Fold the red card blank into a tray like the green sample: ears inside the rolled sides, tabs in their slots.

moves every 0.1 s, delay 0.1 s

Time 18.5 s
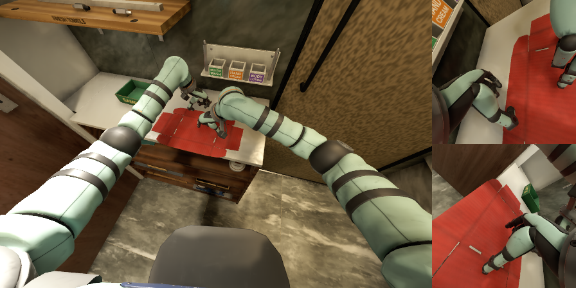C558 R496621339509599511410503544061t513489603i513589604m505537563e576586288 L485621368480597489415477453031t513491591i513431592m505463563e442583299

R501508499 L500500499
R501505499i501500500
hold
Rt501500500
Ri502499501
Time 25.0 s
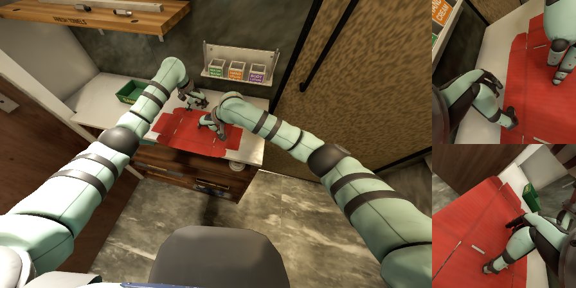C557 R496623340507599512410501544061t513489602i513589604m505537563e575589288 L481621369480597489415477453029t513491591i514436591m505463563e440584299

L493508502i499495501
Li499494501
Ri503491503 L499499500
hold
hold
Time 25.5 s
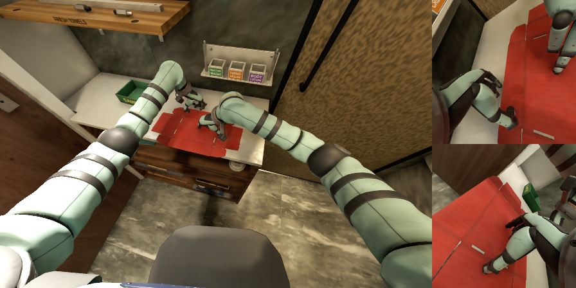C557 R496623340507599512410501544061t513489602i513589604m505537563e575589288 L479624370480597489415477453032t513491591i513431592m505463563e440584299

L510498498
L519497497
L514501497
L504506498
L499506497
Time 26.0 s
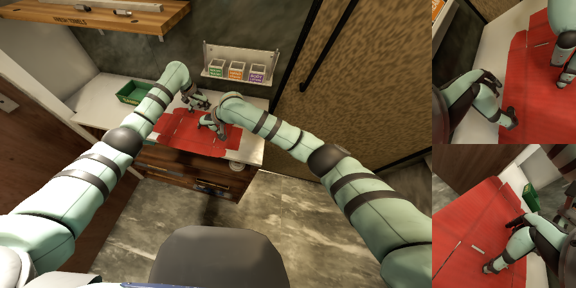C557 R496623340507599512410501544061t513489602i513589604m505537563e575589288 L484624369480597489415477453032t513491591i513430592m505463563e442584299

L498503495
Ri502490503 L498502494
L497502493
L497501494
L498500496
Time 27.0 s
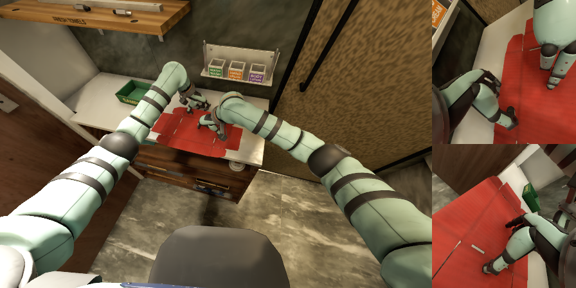C558 R496623340507599512410501544061t513490602i513590604m505537563e575589288 L483621365481597489415478452034t513491591i512426592m505463563e439587297

Rt500504501 L498491496i501509499
L497496505
Ri501489503 L495503514i502510498
L491510513
R501509500 L488514508i500500499
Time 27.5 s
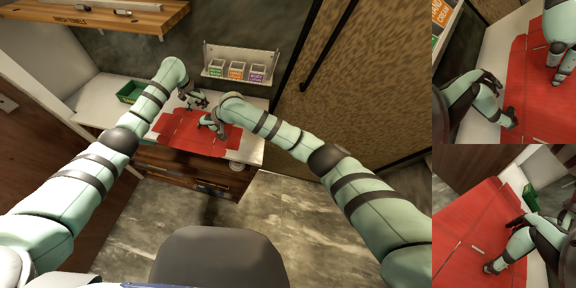C557 R496623340507599512410501544060t512490602i513589604m505537563e575589288 L482620368480597489415477453029t513491591i513435591m505463563e440584299

L491510504i499496501
Li499495501
hold
Li500498500
hold
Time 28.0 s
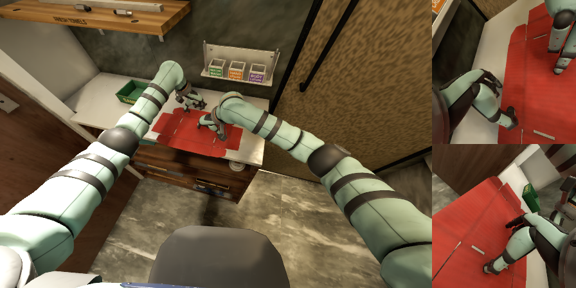C557 R496623340507599512410501544060t512490602i512589604m505537563e575589288 L479624370480597489415477453031t513491591i513431591m505463563e440584299

Rt501504500
Rt502504500 L499501499
L498503497
Rt502504501i503489503 L498502495
L498500494
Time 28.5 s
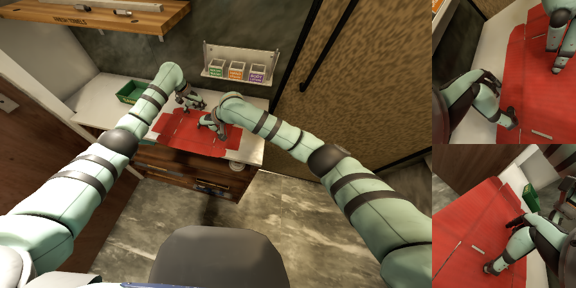C557 R496623340507599512410501544060t513490602i513589604m505537563e575589288 L479624369480597489415478453032t513491591i513430591m505463563e439585299

L498499495
L499498496
L499496496i500503500
L499495496i501505500
L499493496i501506500
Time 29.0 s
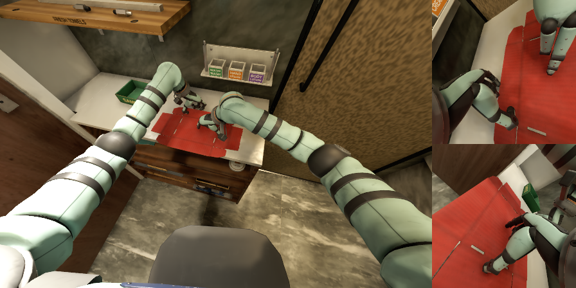C558 R496623340506599512410500544060t513490602i513589604m505537563e575589288 L478623367480597489415478452034t513491591i512426591m505463563e437586297

L499493496i501507500
Ri501489503 Li501508500
Li501509499
hold
Li502510499
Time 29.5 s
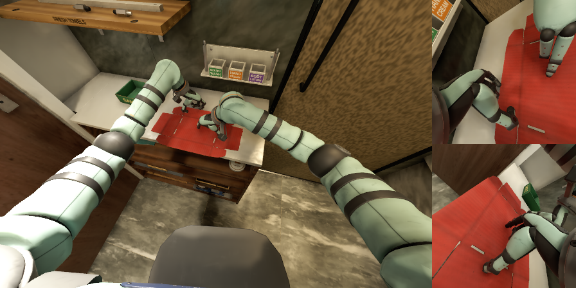C558 R496623340507599512410500544060t513490602i513589604m505537563e575589288 L478621367480597489415478452033t513491591i512427592m505463563e436586297

hold
Li502511498
Li502511498
Li502512498
Li502512498
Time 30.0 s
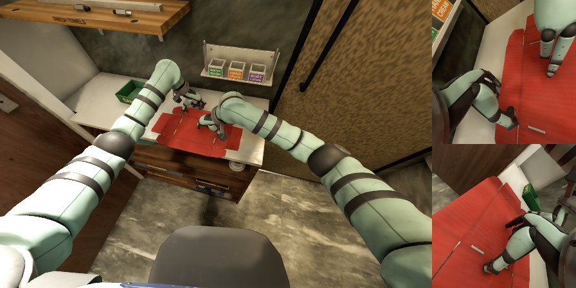C558 R496623340507599512410501544060t513491602i513589604m505537563e575589288 L478621367481598489415478452033t513491591i512428592m505463563e436586297

Ri501488503
Ri501487503 Li502512497
Ri501486503 Li502512497
Li502512497
Ri501485503 Li502512498
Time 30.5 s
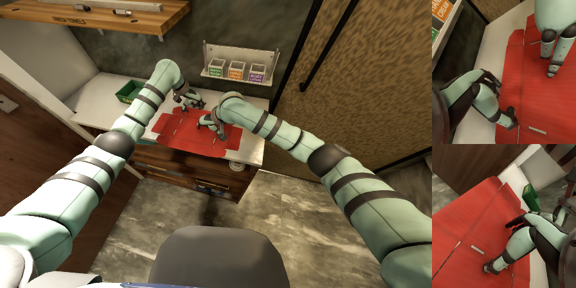C558 R495623340506599512410500544060t513490602i513589604m505537563e575589287 L478621367481598489415478452032t513491591i513429591m505463563e436586297

Li502512498
hold
Li502512498
hold
hold
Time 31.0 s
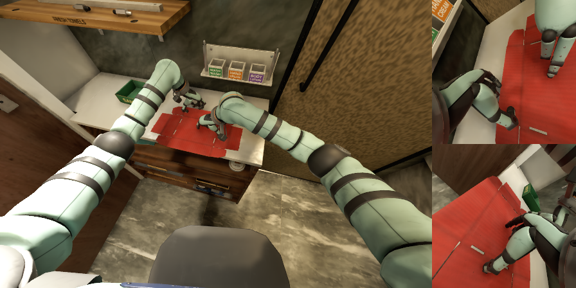C558 R495623340506599512410500544060t513490602i514589604m505537563e575589287 L478621367481598489415478452032t513491591i513431591m505463563e436586297

hold
Rt501503500i500485503
hold
hold
hold
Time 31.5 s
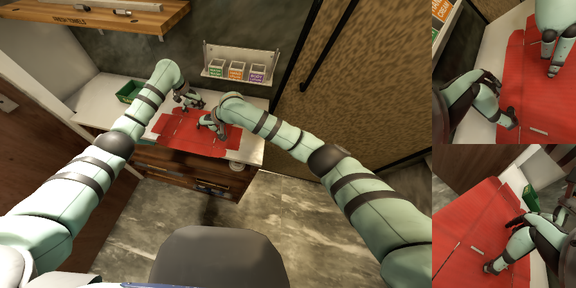C558 R495623340506599512410500544060t513491602i514589604m505537563e575589287 L478621367481598489415478452031t513491591i513431591m505463563e436586297

hold
L498501496i502510498
Rt501504501 L498500495
Ri499485503 L497499494
L497498493500501499500
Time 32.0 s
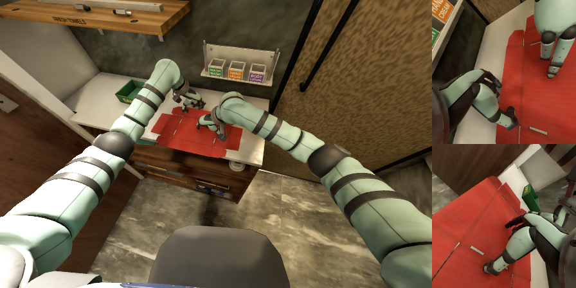C558 R495623340506599512410500544060t513491602i514588604m505537563e575589287 L478620366481598489415478452031t513491591i513431591m505463563e436586297

L497498493
L497498493i502511499
L498500494499501500500
hold
hold
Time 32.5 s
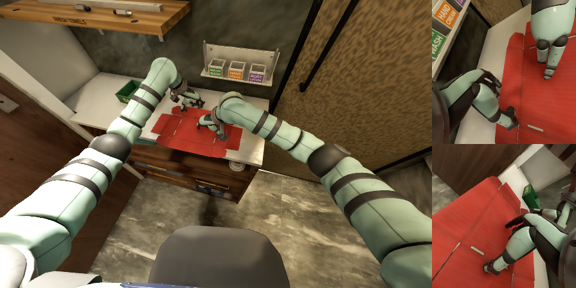C557 R495623340506599512410500543059t513491602i513588604m505537563e575589288 L478618365483598490415480451032t513491591i513431591m505463563e433587296

hold
Rt502503500
hold
Li502510499
hold
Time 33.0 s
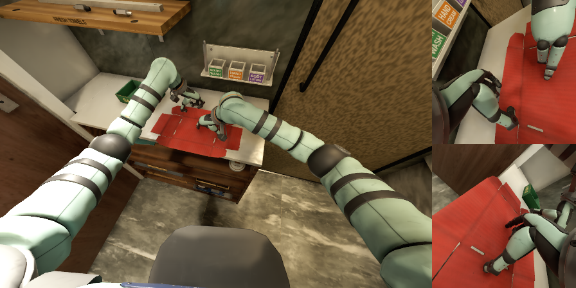C557 R495623340506599512410500543059t513491602i513588604m505537563e575589288 L478618365483598490415481451031t513491591i513431591m505463563e433587296

hold
Rt502503501
Li502509500
hold
hold
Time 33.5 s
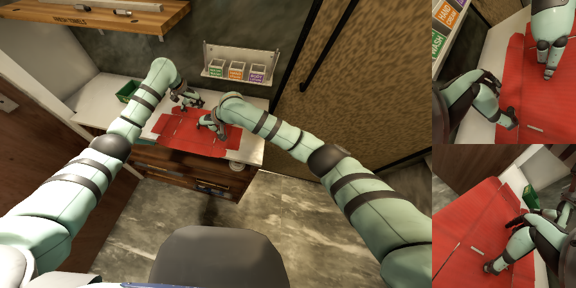C557 R495623340506599512410500543059t513491602i513588604m505537563e575589288 L478618365483598490415481451031t513491591i513431591m505463563e433587296

hold
hold
Li502509501
hold
Li502508501
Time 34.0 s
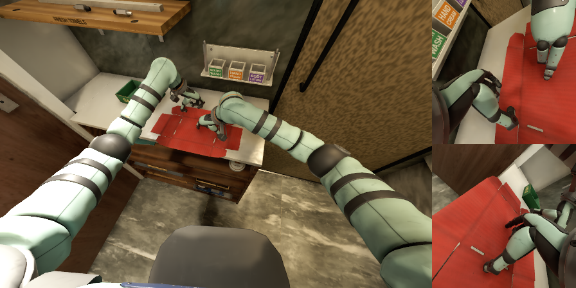C557 R495623340506599512410500543059t513491602i513588604m505537563e575589288 L478618365483598490415481451031t513491591i513431591m505463563e433587296

hold
Rt503502500
Li502508500
hold
Ri499486503
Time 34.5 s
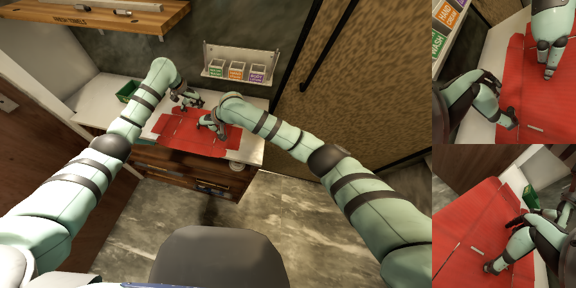C557 R495623340506599512410500543059t513491602i513588604m505537563e575589288 L478618365483598490415481451031t513491591i513431592m505463563e433587296

hold
Rt503503501 Li502508499
hold
hold
hold
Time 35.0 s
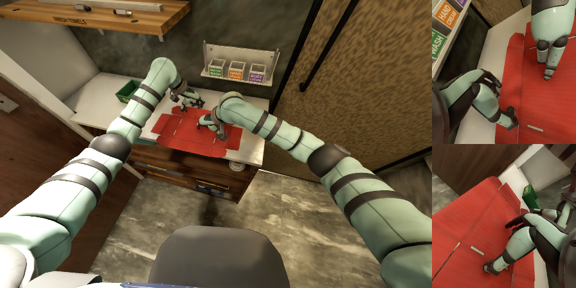C557 R495623340506599512410500543059t513491602i513588604m505537563e575589288 L478618365483598490415481451031t513491591i513431591m505463563e433587296

hold
Rt504503500
Rt504502500 Li502507500
L498501495500501500500
L497497491501500499500
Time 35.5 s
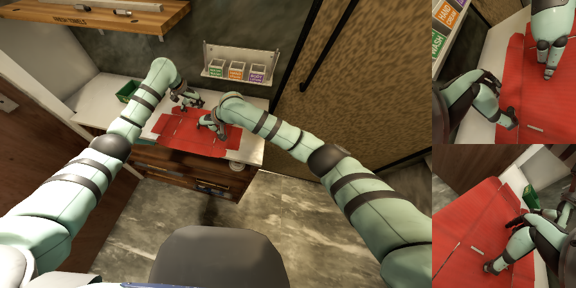C557 R495623340506599512410500543059t513491602i513588604m505537563e575589288 L478618365483598490415481451031t513491591i513431591m505463563e433587296

L495496487501500498500
L495497485501500497500e490513490
L494499484502500496500
Rt504503501i499485503 L494501484503501495500
L493503485502501496500i500502501
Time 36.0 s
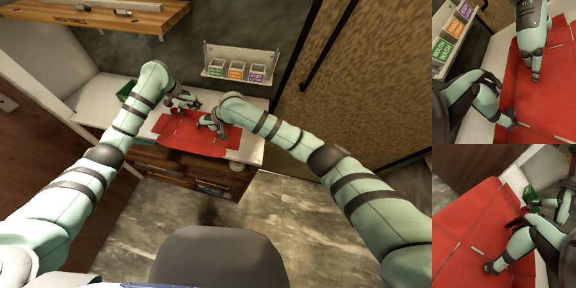C557 R495623340506599512410500543059t513491602i513588604m505537563e575589288 L476615358490599495414489449029t513491591i514435591m505463563e427593292

L492504485501500497500i500500501
L490505488
L487506491i499499500
L487507493
L487508496i499499499
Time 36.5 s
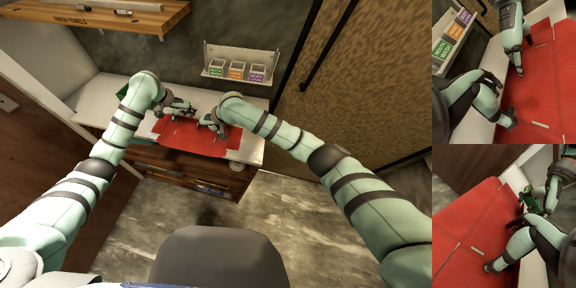C557 R495623340506599512410500543059t513491602i513588604m505537563e575589288 L471617351494600497414494449030t513491591i513433592m505463563e420599285

Rt504502500 L489507498i500499499
L493506498
L497505498
hold
hold
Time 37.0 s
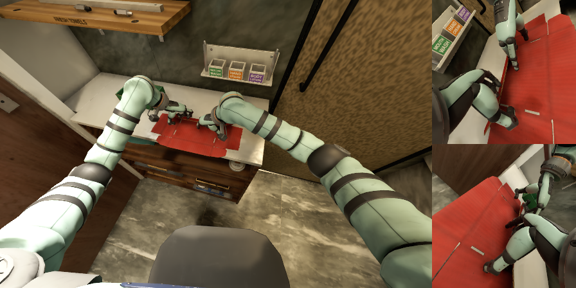C557 R495623340506599512410500543059t513491602i513588604m505537563e575589288 L467619350495600497414494449033t513491591i513428590m505463563e417600282

Li500504501
Rt504503501 Li500505501
L499500496
L497494488500499500500
L497491480502496498500i501507501e490508486
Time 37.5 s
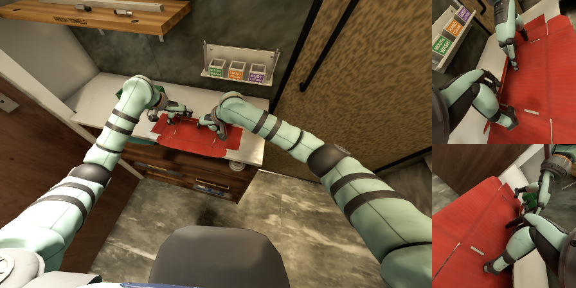C557 R495623340506599512410500543059t513491602i513588604m505537563e575589288 L466619349495600497414494449033t513491591i512427591m505463563e416600282

L499495477504491496500i501507501
L502499477505487494500i500499500
Ri500486503 L503501477506486494500
Rt504502500 L503502478507486493500
L503502478506486493500
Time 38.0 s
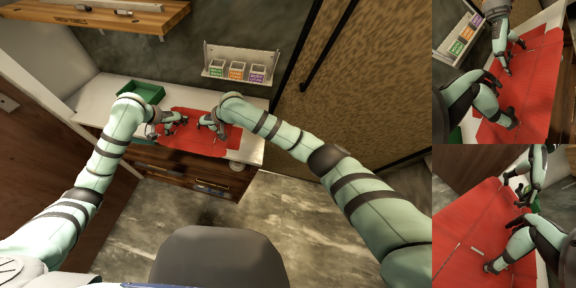C557 R496623340506599512410500543059t513491602i512588604m505537563e576589288 L467617337504600507427508432031t513491591i513432592m505463563e411608269

L503502477506485493500i500499500e507522464
L503502477506485493500e512523462
Ri500486503 L502504479506488494500
L501511485504492497500
L500517490502496498500
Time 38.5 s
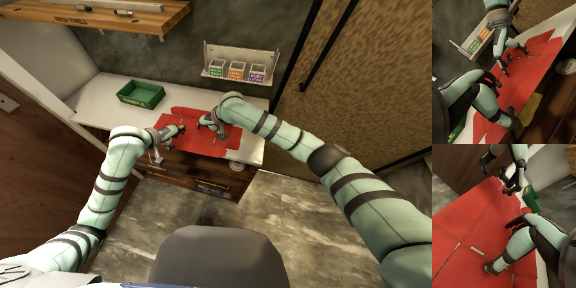C557 R496623340506599512410500543059t513491602i513588604m505537563e576589288 L468619325513597521449525418032t513491591i513431592m505463563e415620248

Rt504503501 L500517494504499497500
L500514498507500496500
L500510501508500496500
L501507505507500496500
L504503513
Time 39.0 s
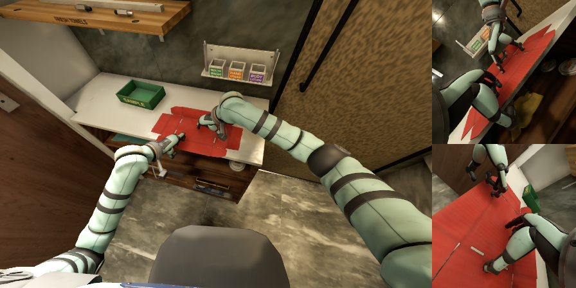C557 R496623341506599512410500543058t513491602i513588604m505537563e576589288 L468627324519593532453537420032t513491591i513430592m505463563e416624234

Rt504502500 L505498517498501501500
L504494511492501504500
L502491505490500506500
Ri500486503 L501488502493499505500
L500488503
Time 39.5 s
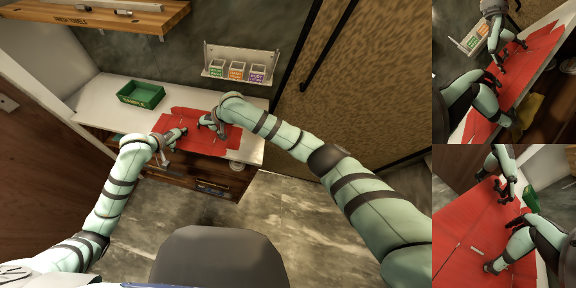C557 R496623340506599512410500543059t513491602i513588604m505537563e576589288 L469625329514596524451528418032t513492591i513430592m505463563e417623243

L500488506497500501500e502496515
L500488508496500502500t499499499e502495519
L499487511496500503500t499498499e501493523
L500488513496500503500
L502490515495500503500t498498499
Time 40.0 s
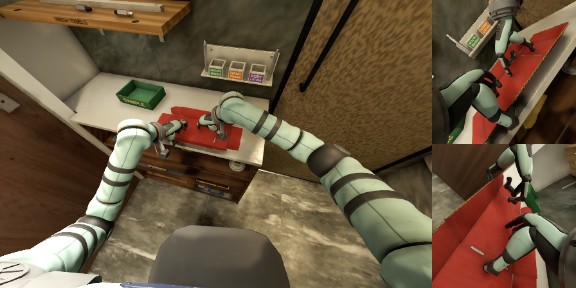C557 R496623341506599512410500543059t513491602i513588604m505537563e575589288 L469619333511598518450521416032t514492591i513430592m505463563e418620253

L504493516494501503500
Rt504503501 L505496517494501503500t497498499
L505498517496500503500
L504501517498500502500t497498499
Ri501486503 L504504515
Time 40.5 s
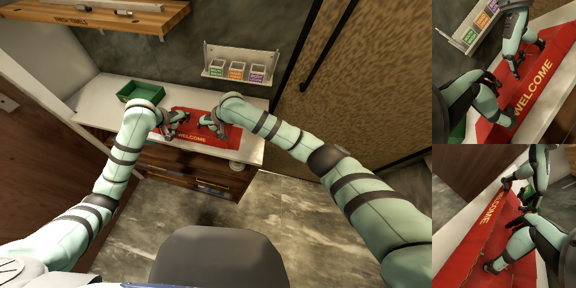C557 R496623341506599512410500543059t513491602i513588604m505537563e575589288 L471617341506599509449511415031t513491591i513430592m505463563e420615266

L504506511t498499499
Rt504502500 L503506508t499499499
L502505506
L501504504
Lt500499499
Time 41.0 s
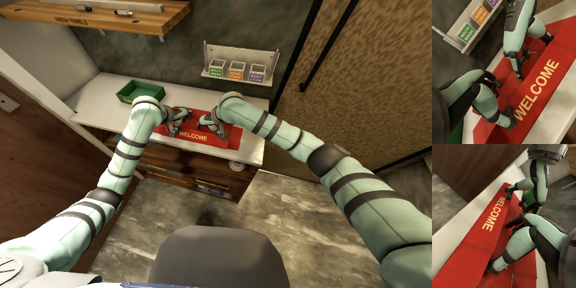C557 R496623341506599512410500544058t513491602i513588604m505537563e576589289 L472619346505599509449510415031t512491591i513430592m505463563e423614270

hold
L501503502
hold
Lt500499499
L501497502t501503503i500495505
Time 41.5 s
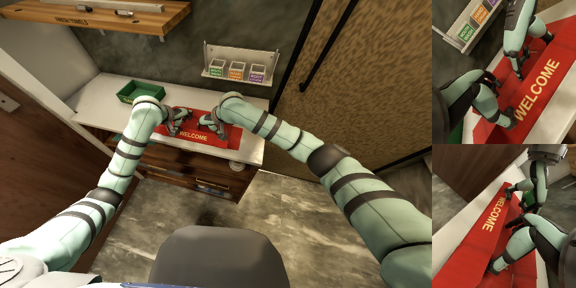C557 R496623341506599513410500544058t513491602i513588604m505537563e576589289 L472619346505599509449510415031t512491591i513430592m505463563e423613270

L501484503t502510510i500490512
L497476507500500501500t500515513i500486512
L488479514499498504500t499516509i500488507
L478487522497495508500t499510503
L471493529496493511500t500504500i500496500e500481522
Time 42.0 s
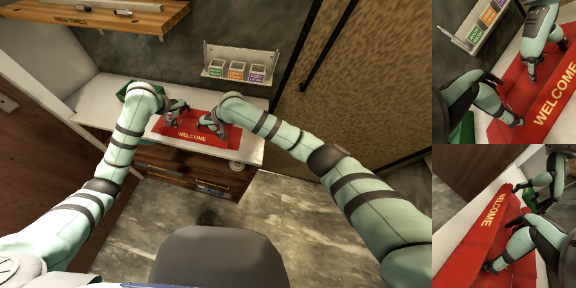C557 R495623341506599512410500544059t514491602i513588604m505537563e575589288 L468611350500600507450507413057t513508604i512413604m505463563e422609275

L470497530496493512500t500501500
L473501527495494512500t500501500
L479506521492495511500
L490514511488497510500
L497516501487499507500
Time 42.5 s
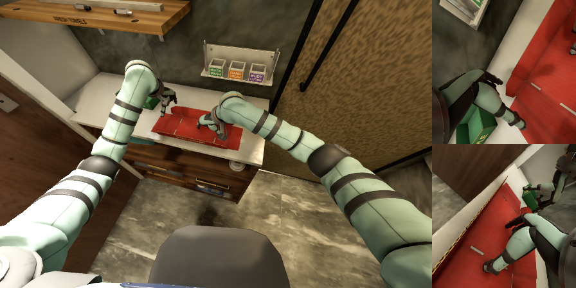C557 R496623340506599512410500543059t514491602i513588604m505537563e576589288 L454612363479598493461485409060t513510603i513413604m505463563e423598286

L496509492491500504500
L494500485496501502500
L494496481
L496495479499500501500
L501494479
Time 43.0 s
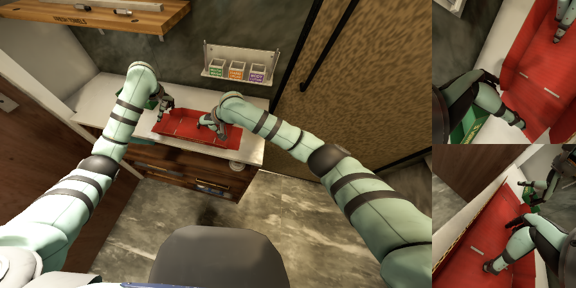C557 R496623340506599512410500543059t514491602i513588604m505537563e576589288 L451615356474595483462473412060t513510603i513413604m505463563e423598287

L507494480i501498499
L513494484i501497499
L518494489
L521495495e513501504
L522496501i500497499
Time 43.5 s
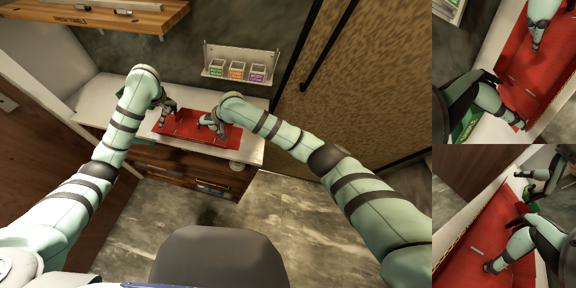C557 R496623340506599512410500543059t514491602i513588604m505537563e576589288 L457612347473595482462473412060t513510603i513411604m505463563e422600284

L522497507
L520500511
Ri500486503 L518503514
L514504514
L507502508
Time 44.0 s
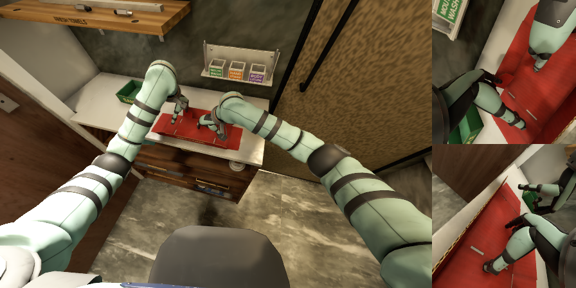C557 R496623340506599512410500543059t514491602i513588604m505537563e575589288 L468612352473594481462472412061t513510603i513410603m505463563e430598289

hold
Li501500500
hold
Rt503503501 L499499499501500499500i500501500
L498493496507500497500
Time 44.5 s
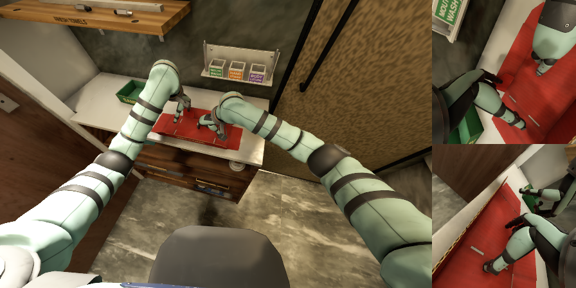C557 R496623340506599512410500543059t514491602i513588604m505537563e575589288 L469613353473595482462472412061t513510603i514410604m505463563e432597290

L497486492513500494500
L492486488514500493500
Rt503502500 L485491485513500494500
L474498481511500496500
Ri501486503 L466504477508500497500
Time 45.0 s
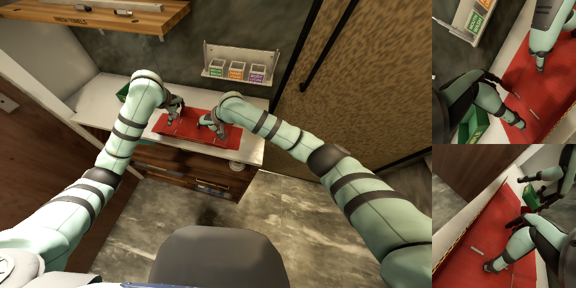C557 R496623340506599512410500543058t513492602i513588604m505537563e575589288 L464607348484599505460498408061t513510603i513411603m505463563e423604281

L468509479508500496500
L475513484510500495500
L486518492512500495500
L496519500514499495500
L500511509510499496500e505512481
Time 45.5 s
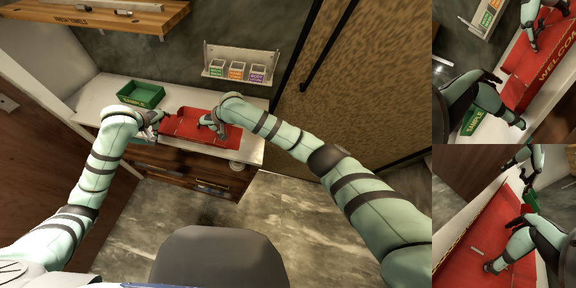C557 R496623341506599512410500544059t513491602i513588604m505537563e576589288 L451614340492597525461520410061t513510603i513411603m505463563e409613259

L502501516505500498500
L504496520
L507494520
L511494519
L516494516
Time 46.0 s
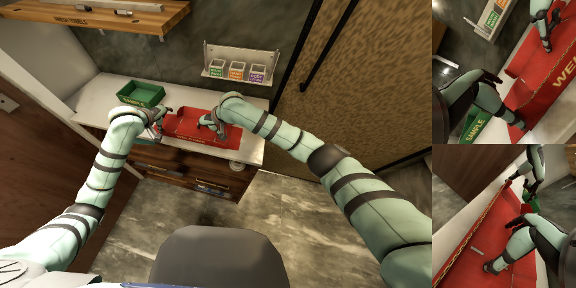C557 R496623341506599512410500544059t513491602i513588604m505537563e576589288 L453615350495595532462528412061t513511603i513411603m505463563e412614260

L520494509
L521494503t499500500
L521495496
L519495490
L516496485
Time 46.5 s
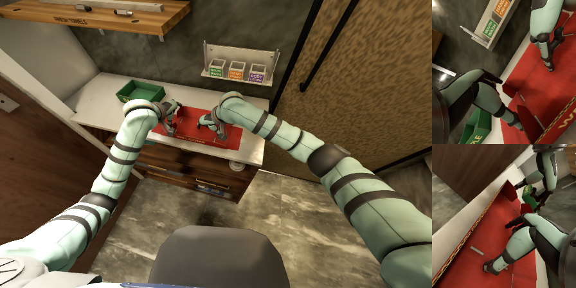C557 R496623340506599512410500544059t513491602i513588604m505537563e576589288 L463612351495595532462528412061t512511603i513411603m505463563e419614266

L512499482t501500500
Rt503503501 L509503480
L506505480
L503503488t502500500
hold
